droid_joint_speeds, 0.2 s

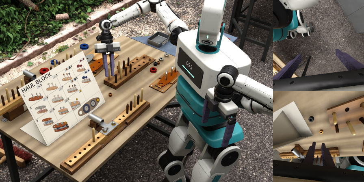R joints 31 101 -47 101 -52 68 80, 351 -427 131, 9 49 -87, -99 -1 -11, 22. L joints 30 110 13 139 -44 102 -129, 204 312 322, 0 0 -100, 0 100 0, 128. Torso joints 374. Base. Camera 943 1140 1319, -34 -71 -61, -91 40 5

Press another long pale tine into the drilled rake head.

[-0.07, 0.08, -0.20, -0.90, 0.52, 0.53, -0.56, 0.83, 0.01, -0.01, -0.01, 0.00, 0.00, 0.01, 0.00, 0.00, 0.000, 0.000, 0.000, 0.00]
